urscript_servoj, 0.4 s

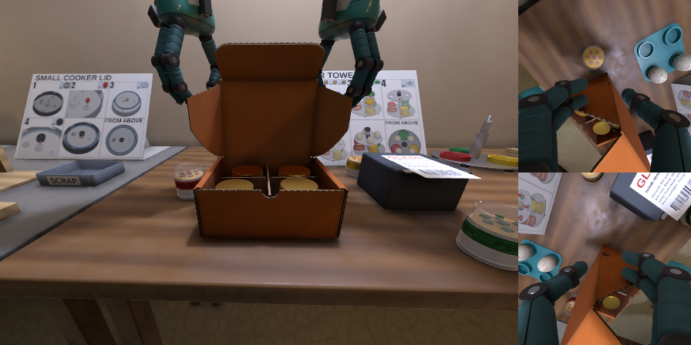R joints 105 46 -68 75 97 -99 -159, 551 -119 183, 2 1 -100, -85 -52 -2, 42, tips 0 -30 145, 12 29 146, -12 29 146. L joints 113 49 -82 78 -74 91 23, 543 117 189, 4 0 -100, 86 -51 3, 42, tips 0 30 145, 12 -29 146, -12 -29 147. Torso joints 468. Base. Head 2 21. Camera 201 2 176, 93 3 -36, 3 -100 0
servoj([1.8286, 0.8030, -1.1887, 1.3115, 1.6866, -1.7283, -2.7702]) # right
rq_move(169) # right
set_thumb([0.000, -0.030, 0.145]) # right
set_index([0.012, 0.029, 0.146]) # right
set_middle([-0.012, 0.029, 0.146]) # right
servoj([1.9745, 0.8558, -1.4294, 1.3661, -1.2963, 1.5881, 0.3985]) # left
rq_move(170) # left
set_thumb([0.000, 0.030, 0.145]) # left
set_index([0.012, -0.029, 0.146]) # left
set_middle([-0.012, -0.029, 0.147]) # left
set_torso([0.468])
set_base([0.000, 0.000, 0.0000])
set_head([0.0274, 0.3661])

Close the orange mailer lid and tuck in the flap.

servoj([1.8172, 0.8060, -1.1887, 1.4747, 1.6441, -1.6688, -2.6133]) # right
rq_move(170) # right
set_thumb([0.000, -0.031, 0.145]) # right
servoj([1.9710, 0.8150, -1.4339, 1.4539, -1.3313, 1.5278, 0.5205]) # left
rq_move(169) # left
set_index([0.012, -0.028, 0.146]) # left
set_base([0.000, 0.000, 0.0001])
